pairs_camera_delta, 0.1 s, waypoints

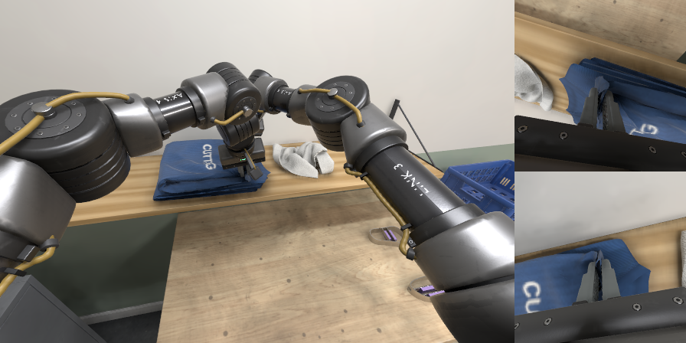R -60 -117 788, -24 34 91, 96 -3 27, 7. L -35 0 614, 3 47 88, -98 20 -7, 9. Base. Head -17 34. Camera 905, 0 -83 -56

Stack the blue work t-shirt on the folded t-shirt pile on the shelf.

R: position x=+7 y=+0 z=+4 rotation rx=+0.3 ry=+0.2 rz=+0.0 grip=+19 | L: position x=+9 y=+2 z=+1 rotation rx=+0.2 ry=+0.1 rz=-0.1 grip=+17 | base forward=+0 left=+0 turn_left=+0.0 | head pan=+0.1 tilt=+0.1
